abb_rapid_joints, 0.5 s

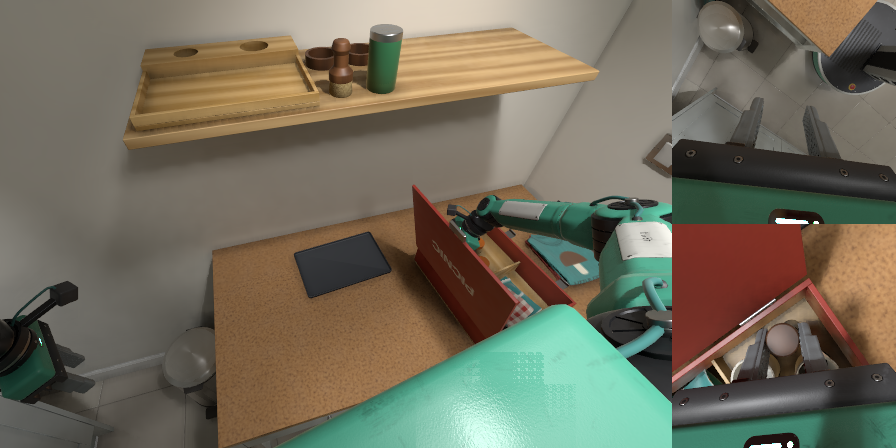R joints 45 61 -84 51 133 -49 -101, 542 -587 114, 22 42 -88, 89 -45 1, 31. L joints 54 67 -68 126 74 -82 -13, 445 288 369, 4 -11 -99, -94 -35 0, 44. Torso joints 927. Base. Head -24 48. Camera 127 -33 916, 61 -27 -75, -41 -91 0
T_ROB_R: MoveAbsJ [44.5,60.8,-84.0,51.0,132.7,-48.7,-101.1], vmax, fine, tool0;
T_ROB_R: g_MoveTo 30.9;
T_ROB_L: MoveAbsJ [53.9,66.9,-67.8,126.2,74.1,-82.1,-13.0], vmax, fine, tool0;
T_ROB_L: g_MoveTo 43.7;
Set_torso [926.9];
Set_base [0.0,0.0,0.0];
Set_head [-23.9,48.1];

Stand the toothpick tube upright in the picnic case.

T_ROB_R: MoveAbsJ [43.3,56.5,-82.5,44.3,133.4,-50.1,-104.0], vmax, fine, tool0;
T_ROB_R: g_MoveTo 21.0;
T_ROB_L: MoveAbsJ [53.9,66.9,-67.8,126.2,74.0,-82.1,-13.0], vmax, fine, tool0;
Set_head [-23.9,48.2];
